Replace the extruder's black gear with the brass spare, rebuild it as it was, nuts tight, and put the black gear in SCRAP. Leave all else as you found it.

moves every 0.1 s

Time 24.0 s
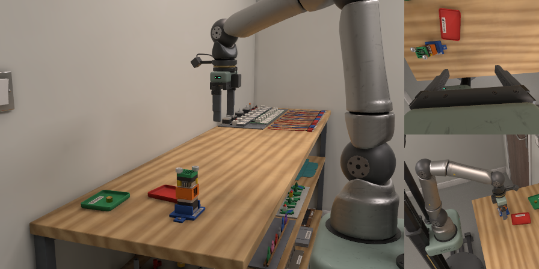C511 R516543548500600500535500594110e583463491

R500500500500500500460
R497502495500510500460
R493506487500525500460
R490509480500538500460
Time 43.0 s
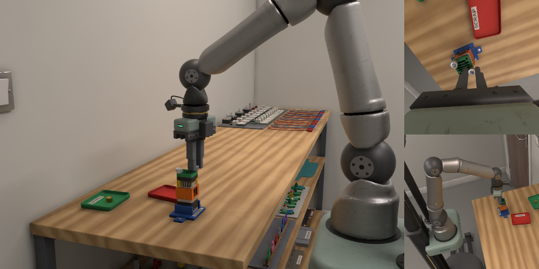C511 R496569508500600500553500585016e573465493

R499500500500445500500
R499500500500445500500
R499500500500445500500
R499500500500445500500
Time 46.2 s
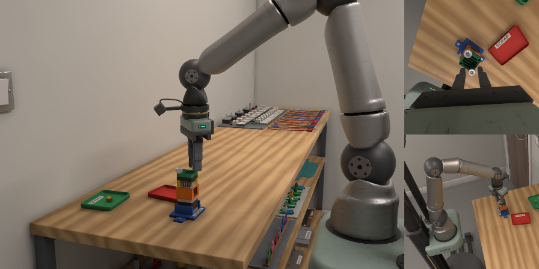C511 R496569508500600500478500598028e573465493

R500500500500554500500
R500500500500554500500
R500500500500555500500
R500500500500555500500
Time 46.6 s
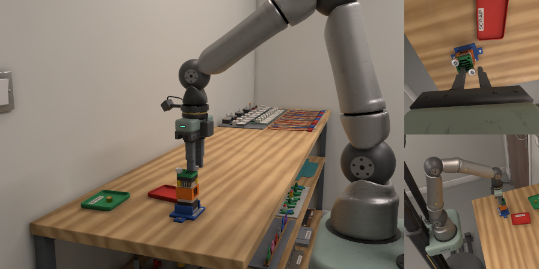C511 R496569508500600500558499581028e572465492

R500500500500555500500
R500500500500554501500
R500500500500554501500
R500500500500554500500
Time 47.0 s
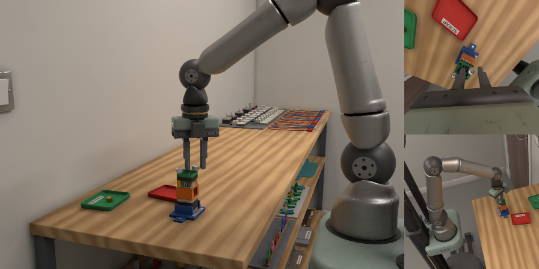C511 R496569508500600500599500512028e572465491

R500500500500555500500
R500500500500555500500
R500500500500554500500e500500502
R500500500500554500500
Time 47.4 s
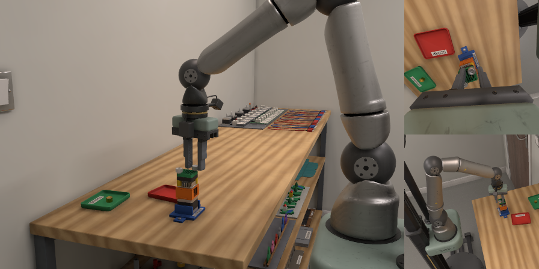C511 R496569508500600500575500434028e572465491

R500500500500555500500
R500500499500555500500
R500500500500542500500
R500500500500519501500
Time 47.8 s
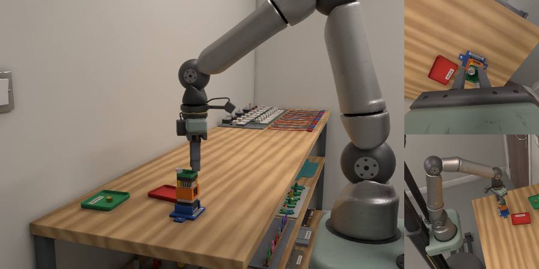C511 R496569508500600500509500400028e572465490

hold
R500500500500500500500
hold
R500500500500500500472
hold
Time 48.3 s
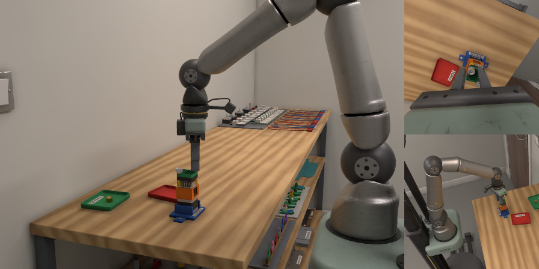C511 R496569508500600500504500400017e572465490

hold
hold
R500500500500487500500
R500500500500465500500
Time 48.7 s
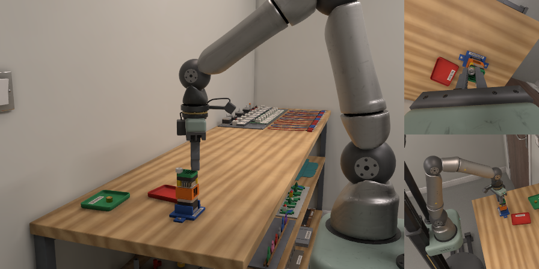C511 R496569508500600500512500401016e572465490

R500500500500451500500
R500500500500447500500
R500500500500446500500
R500500500500445500500
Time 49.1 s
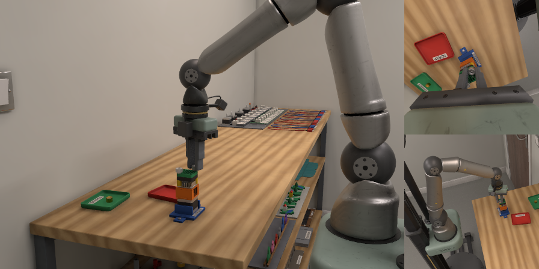C511 R496569508500600500579500439016e572465491

R500500500500445500500
R500500500500446500500
R500500500500446500500
R500500500500445500500
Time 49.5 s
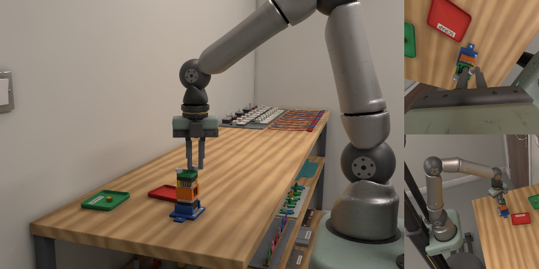C511 R496569508500600500598500518016e573465492

R500500500501445500500
R499500500501445500500
R499500500500445500500
R499500500500446500500
